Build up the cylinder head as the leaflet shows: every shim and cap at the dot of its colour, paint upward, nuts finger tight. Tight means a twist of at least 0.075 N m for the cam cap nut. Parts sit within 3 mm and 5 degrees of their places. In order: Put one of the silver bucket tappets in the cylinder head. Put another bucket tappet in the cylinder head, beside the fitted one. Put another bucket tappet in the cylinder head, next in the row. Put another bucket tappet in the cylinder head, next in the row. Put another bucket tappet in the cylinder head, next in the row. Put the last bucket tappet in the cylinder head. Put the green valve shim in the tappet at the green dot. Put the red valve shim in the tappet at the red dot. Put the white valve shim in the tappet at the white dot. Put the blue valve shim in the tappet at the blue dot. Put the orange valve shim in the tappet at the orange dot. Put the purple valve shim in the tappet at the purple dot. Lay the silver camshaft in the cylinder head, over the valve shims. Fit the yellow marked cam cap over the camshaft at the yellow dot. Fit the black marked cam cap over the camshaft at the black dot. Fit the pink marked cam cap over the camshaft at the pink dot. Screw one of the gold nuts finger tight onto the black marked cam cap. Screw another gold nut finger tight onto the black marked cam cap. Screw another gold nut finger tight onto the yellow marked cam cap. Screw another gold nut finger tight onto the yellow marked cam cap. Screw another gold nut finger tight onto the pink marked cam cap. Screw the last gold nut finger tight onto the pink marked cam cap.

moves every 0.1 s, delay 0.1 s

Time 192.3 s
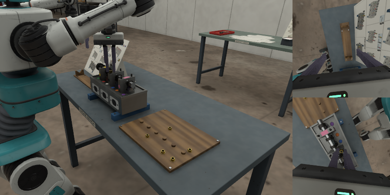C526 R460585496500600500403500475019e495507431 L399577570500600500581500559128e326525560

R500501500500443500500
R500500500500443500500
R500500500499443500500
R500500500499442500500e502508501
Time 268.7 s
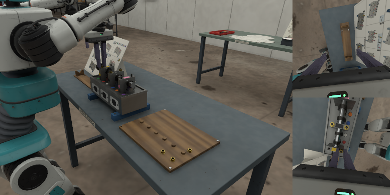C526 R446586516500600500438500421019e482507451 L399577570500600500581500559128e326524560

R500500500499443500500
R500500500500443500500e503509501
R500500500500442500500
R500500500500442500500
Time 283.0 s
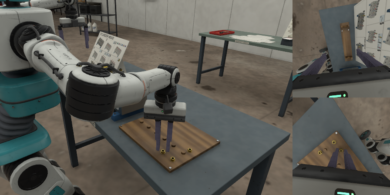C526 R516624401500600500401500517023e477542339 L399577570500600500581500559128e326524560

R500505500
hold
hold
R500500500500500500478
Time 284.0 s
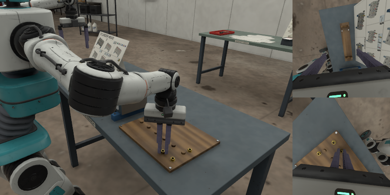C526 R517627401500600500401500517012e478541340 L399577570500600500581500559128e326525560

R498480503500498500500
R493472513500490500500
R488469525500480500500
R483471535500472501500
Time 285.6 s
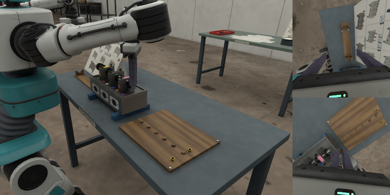C526 R486585463500600499498499400012e504513394 L399577570500600500581500559128e326525560

R477485548501463500500e497489551
R477490548501464500500e493492552
R476495549501464500500
R476497550501464500500
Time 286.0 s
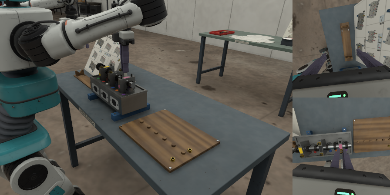C526 R477579482500600499545499411012e502510412 L399577570500600500581500559128e326524560

R476499550500464500500
R476500550501464500500
R477501550501465500500
R479502547501467500500e474505543
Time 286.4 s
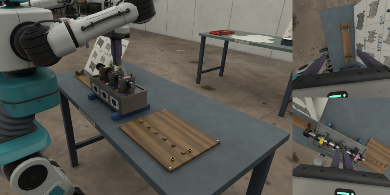C526 R465579507500600499589500454012e492513441 L399577570500600500581500559128e326524560

R481504542501470500500
R486507531502478500500
R493510518501487500500
R498507508501494499500
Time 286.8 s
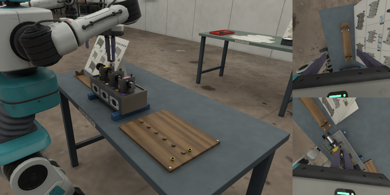C526 R457581523500600499600500492012e483516453 L399577570500600500581500559128e326525560

hold
hold
hold
hold
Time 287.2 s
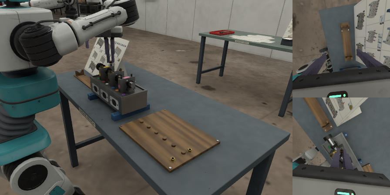C526 R456582524500600500600500495012e483516453 L399577570500600500581500559128e326525560

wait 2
R500503500
R500506500500500501500
R500508500
R500507500
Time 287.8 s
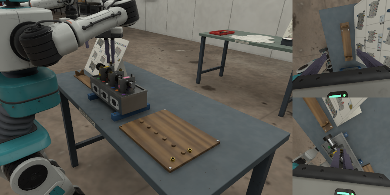C526 R456583524500600500600500495012e483517453 L399577570500600500581500559128e326525560

hold
hold
R500501500500525500500
R500501500500549500500
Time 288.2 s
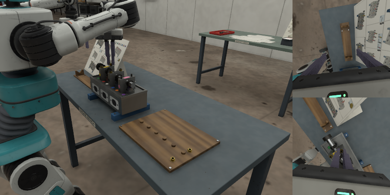C526 R456585524500600500599500490012e483517453 L399577570500600500581500559128e326525560

R501501500500557500500
R501501500500558500500e497491500
R501501500500559500500
R501501500500559500500
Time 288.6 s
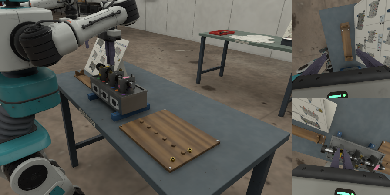C526 R456585524500600500557501418012e482514453 L399577570500600500581500559128e326525560

R501501500499559500500
R501501499499558500500
R501501499500558499500e496489499
R501501499500559499500
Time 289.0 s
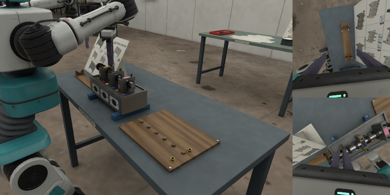C526 R456585524499600500482500402012e481512453 L399577570500600500581500559128e326525560

R501501499499559500500
R501501499499558500500
R501501499500558499500e494488500
R501501499500558499500
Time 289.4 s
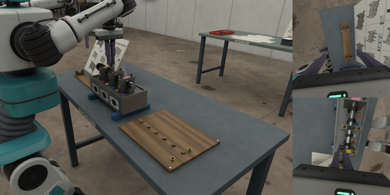C526 R456585524499600500412499452012e480508453 L399577570500600500581500559128e326525560

R501501499499559500500
R500501499499559500500
R500501499499558499500e490487500
R500501499499558499500
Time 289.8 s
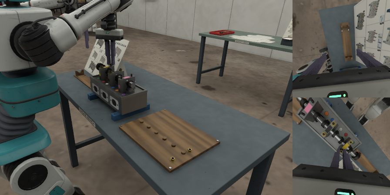C526 R456585524499600500408499538012e477503453 L399577570500600500581500559128e326524560

R500501499499558499500
R500500499500558500500
R500500499500559500500
R500500499499559499500e484486502
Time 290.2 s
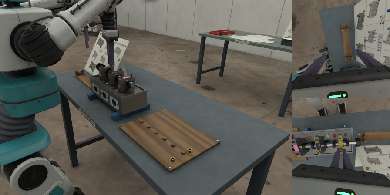C526 R456585524499600501482499598012e472497453 L399577570500600500581500559128e326525560

R500500499499558499500
R500500499499554500510
R500500499499534500507
hold
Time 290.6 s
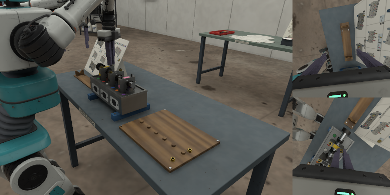C526 R456585524499600500560500580012e466492454 L399577570500600500581500559128e326525560

hold
hold
hold
R500500501500496500500
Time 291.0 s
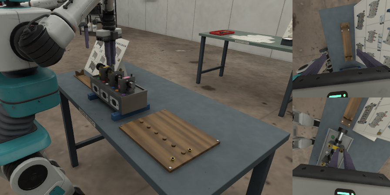C526 R457585524500600500563500578019e466492454 L399577570500600500581500559128e326524560

R500500500500476500500
R500500500500454500500
R500500500500445500500
R500500500500443501500
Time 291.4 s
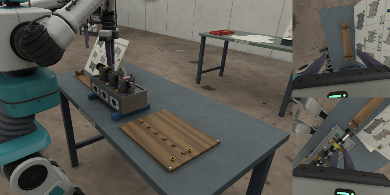C526 R457585524500600500510500599019e470496453 L399577570500600500581500559128e326525560

R500500500500443501500
R501500500501443500500e509509499
R500500500501443500500
R499500500500443500500
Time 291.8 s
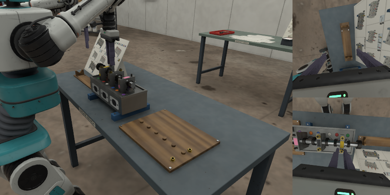C526 R456585524500600500430500572019e475500453 L399577570500600500581500559128e326525560

R500501501500443500500
R500501501500443500500
R500500500500443500500
R500500500500443501500e505508500
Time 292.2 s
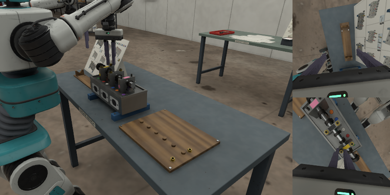C526 R457585524500600500400500493019e478506453 L399577570500600500581500559128e326525560

R500500500500442501500
R500500500500442500500
R499500500500443500500
R500500500500443500500
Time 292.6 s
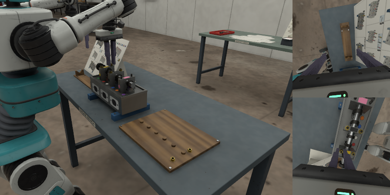C526 R456585524500600500442500419019e481510453 L399577570500600500581500559128e326525560

R500500500500443500500
R500500500500443500500e502506501
R500500500500443500500
R500500500500443500500
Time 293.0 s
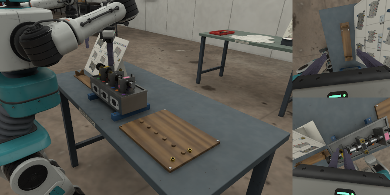C526 R456585524500600500524500403019e482513453 L399577570500600500581500559128e326525560

R500500500500443500500
R500500500499443500500
R500500500500443500500
R499501500500446500481e501503500
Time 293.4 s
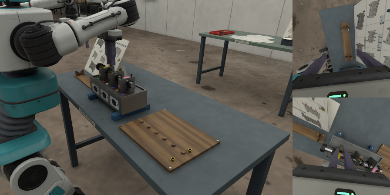C526 R456585524499600500590501456019e483517453 L399577570500600500581500559128e326525560

R500500500500467500500
R500500500500489500500
hold
R501500500500500499500
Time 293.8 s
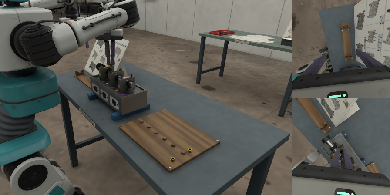C526 R456585524499600500599501484012e483517453 L399577570500600500581500559128e326524560

hold
hold
hold
R500500500500524500500
R500500500500549500500
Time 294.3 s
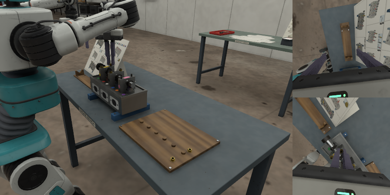C526 R456585524500600500598500480012e483517453 L399577570500600500581500559128e326525560

R500500500500557500500
R501500500500557500500
R501500500500557500500
R501500500500557499500e496490500
